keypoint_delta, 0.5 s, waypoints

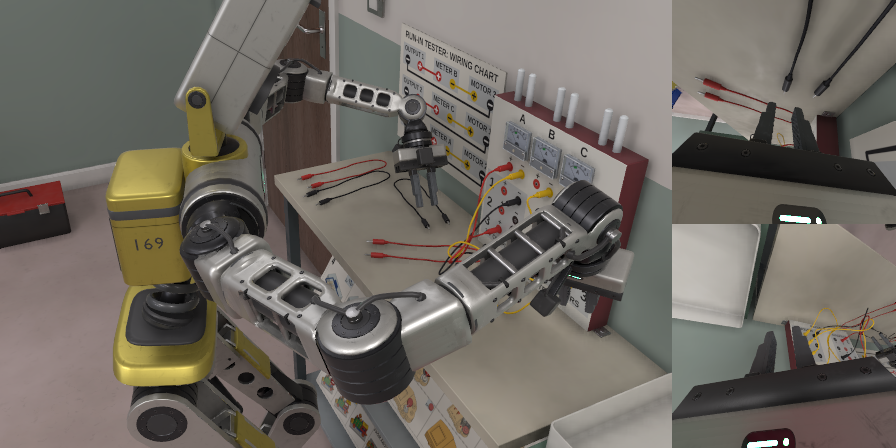R 321 564 720, 24 88 40, -86 0 50, 23. L 193 737 1298, 14 82 -55, 97 0 24, 23. Base. Camera 798, -1 52 85, 100 1 0

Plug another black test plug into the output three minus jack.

R500500500 L499547501499500500499500501
